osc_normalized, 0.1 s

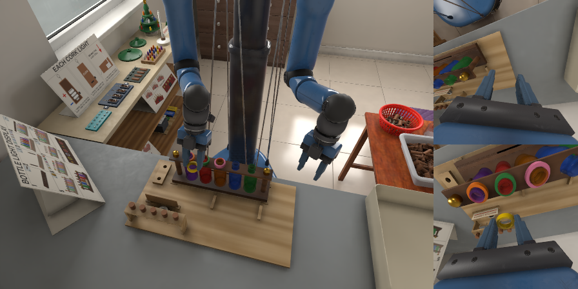R 453 -72 190, 31 -3 -95, 9 100 -1, 37. L 397 289 198, 18 -9 -98, 48 88 0, 46. Base. Camera 936 157 855, -65 -20 -74, -26 96 -3

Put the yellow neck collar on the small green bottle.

[-0.050, 0.146, -0.001, -0.001, -0.001, 0.031, 1.00, 0.000, 0.000, 0.000, 0.000, 0.000, 0.000, 0.03, 0.000, 0.000, 0.000]
